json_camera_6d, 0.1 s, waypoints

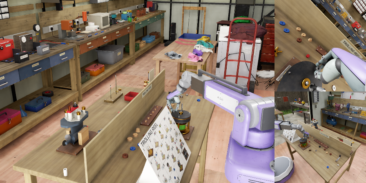R 226 109 1840, 16 93 34, -91 0 42, 12, tips 16 33 122, 24 59 122, 6 60 123, -9 32 78, -18 32 70. Base. Camera 907, 0 -93 -36
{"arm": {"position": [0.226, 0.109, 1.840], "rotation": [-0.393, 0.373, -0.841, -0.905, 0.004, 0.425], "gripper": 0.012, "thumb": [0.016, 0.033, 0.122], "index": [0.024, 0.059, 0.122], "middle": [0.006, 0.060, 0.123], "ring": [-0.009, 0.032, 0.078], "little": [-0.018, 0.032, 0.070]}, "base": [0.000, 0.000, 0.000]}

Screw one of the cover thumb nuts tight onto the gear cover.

{"arm": {"position": [0.226, 0.110, 1.839], "rotation": [-0.936, 0.244, -0.254, -0.317, -0.268, 0.910], "gripper": 0.000, "thumb": [0.017, 0.053, 0.114], "index": [0.022, 0.048, 0.119], "middle": [0.005, 0.051, 0.119], "ring": [-0.008, 0.030, 0.072], "little": [-0.015, 0.031, 0.063]}, "base": [0.000, 0.001, 0.000]}
